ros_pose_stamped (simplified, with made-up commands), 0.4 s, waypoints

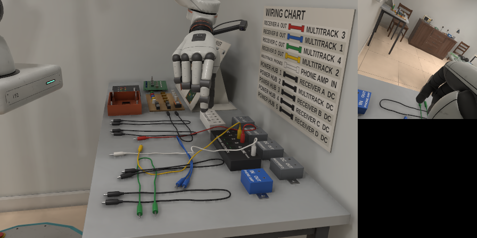R 678 26 178, 9 -22 -97, -1 -98 22, 49, tips 22 18 176, 21 115 178, 9 62 106, -14 58 94, -30 56 84. Base. Camera 779 -770 422, -20 92 -34, 98 21 0
pose: {position: {x: 0.6783, y: 0.0264, z: 0.1780}, orientation: {x: 0.993, y: 0.000, z: 0.044, w: 0.110}}
gripper: {position: 0.0488}
thumb: {thumb_x: 0.0216, thumb_y: 0.0185, thumb_z: 0.1765}
index: {index_x: 0.0209, index_y: 0.1148, index_z: 0.1783}
middle: {middle_x: 0.0092, middle_y: 0.0623, middle_z: 0.1056}
ring: {ring_x: -0.0141, ring_y: 0.0576, ring_z: 0.0943}
little: {little_x: -0.0300, little_y: 0.0556, little_z: 0.0842}
base: {forward: 0.0000, left: 0.0000, turn_left: 0.000}

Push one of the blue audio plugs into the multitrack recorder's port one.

pose: {position: {x: 0.6714, y: 0.0098, z: 0.1529}, orientation: {x: 0.965, y: -0.226, z: 0.091, w: 0.095}}
gripper: {position: 0.0491}
thumb: {thumb_x: 0.0217, thumb_y: 0.0178, thumb_z: 0.1764}
index: {index_x: 0.0209, index_y: 0.1148, index_z: 0.1784}
middle: {middle_x: 0.0092, middle_y: 0.0623, middle_z: 0.1057}
little: {little_x: -0.0295, little_y: 0.0551, little_z: 0.0836}
base: {forward: -0.0001, left: -0.0002, turn_left: 0.000}
